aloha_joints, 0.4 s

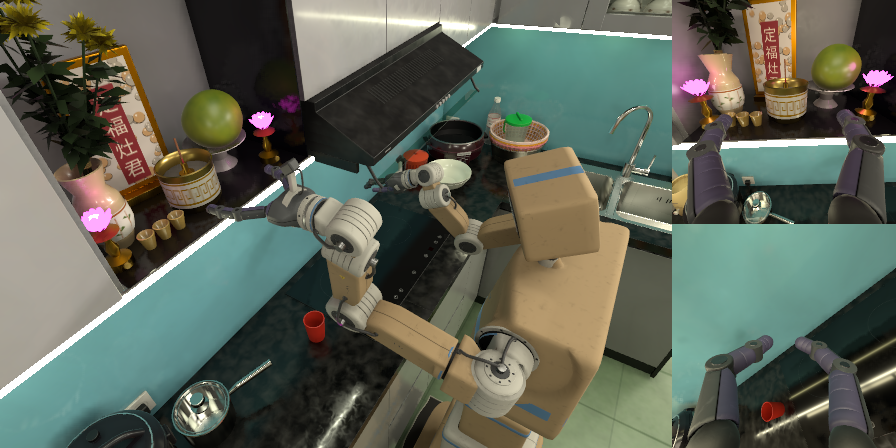R joints 46 4 -15 106 34 -91 116, 606 -255 430, 87 2 -49, -33 -71 -62, 25, tips 0 -21 146, 0 21 147. L joints 98 2 11 99 2 -108 77, 497 350 828, 100 0 -3, 0 -100 0, 125, tips 0 71 146, 0 -71 146. Torso joints 622. Camera -4 722 1219, 49 -60 -63, -82 -57 -8
[1.702, 0.040, 0.187, 1.729, 0.033, -1.890, 1.345, 0.99, 0.000, 0.071, 0.146, 0.000, -0.071, 0.146, 0.811, 0.062, -0.263, 1.858, 0.591, -1.591, 2.030, 0.20, 0.000, -0.021, 0.146, 0.000, 0.021, 0.147, 0.622]

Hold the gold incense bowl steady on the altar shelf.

[1.684, 0.036, 0.183, 1.656, 0.039, -1.806, 1.350, 0.99, 0.000, 0.071, 0.146, 0.000, -0.071, 0.146, 0.810, 0.059, -0.261, 1.857, 0.591, -1.589, 2.028, 0.20, 0.000, -0.021, 0.146, 0.000, 0.021, 0.146, 0.622]
